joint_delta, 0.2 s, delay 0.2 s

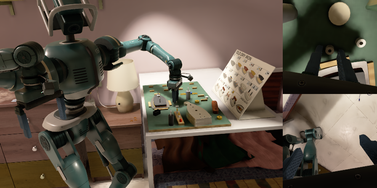R joints 10 107 11 123 -65 97 -145, 307 -370 275, 0 0 -100, 0 -100 0, 110. L joints 83 91 -101 116 -98 74 32, 329 434 41, 0 0 -100, 11 -99 0, 29. Torso joints 387. Base. Camera 901 -714 603, -53 76 -38, 83 56 -6

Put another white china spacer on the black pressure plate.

L486493491493490478502500 B500500500
